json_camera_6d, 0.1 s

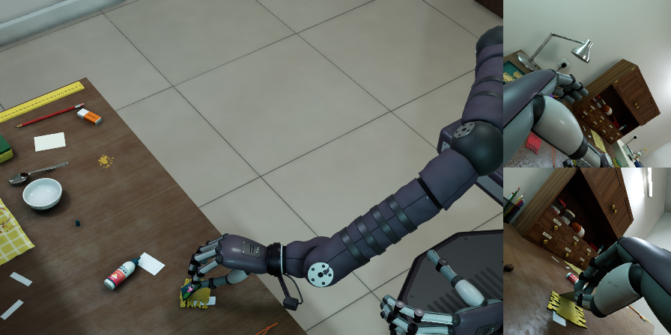R -104 224 1638, -74 44 51, -67 -54 -50, 0, tips 15 33 140, 22 45 142, 4 45 140, -13 42 136, -27 45 121. L 257 178 1331, -77 -49 40, 63 -50 60, 114, tips 15 24 137, 21 -109 141, 4 -109 141, -13 -110 136, -28 -111 118. Camera 2117, -1 -70 -71
{"right": {"position": [-0.104, 0.224, 1.638], "rotation": [-0.056, 0.716, -0.696, -0.674, -0.542, -0.503], "gripper": 0.000, "thumb": [0.015, 0.033, 0.140], "index": [0.022, 0.045, 0.142], "middle": [0.004, 0.045, 0.140], "ring": [-0.013, 0.042, 0.136], "little": [-0.027, 0.045, 0.121]}, "left": {"position": [0.257, 0.178, 1.331], "rotation": [0.099, -0.715, -0.692, 0.625, -0.496, 0.602], "gripper": 0.114, "thumb": [0.015, 0.024, 0.137], "index": [0.021, -0.109, 0.141], "middle": [0.004, -0.109, 0.141], "ring": [-0.013, -0.110, 0.136], "little": [-0.028, -0.111, 0.118]}}

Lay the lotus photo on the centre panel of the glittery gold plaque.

{"right": {"position": [-0.096, 0.231, 1.644], "rotation": [-0.055, 0.716, -0.696, -0.674, -0.540, -0.504], "gripper": 0.000, "thumb": [0.015, 0.040, 0.139], "index": [0.021, 0.040, 0.140], "middle": [0.004, 0.044, 0.141], "ring": [-0.013, 0.042, 0.136], "little": [-0.027, 0.045, 0.121]}, "left": {"position": [0.257, 0.178, 1.331], "rotation": [0.100, -0.716, -0.691, 0.625, -0.495, 0.603], "gripper": 0.114, "thumb": [0.015, 0.024, 0.137], "index": [0.021, -0.109, 0.141], "middle": [0.004, -0.109, 0.141], "ring": [-0.013, -0.110, 0.136], "little": [-0.028, -0.111, 0.118]}}
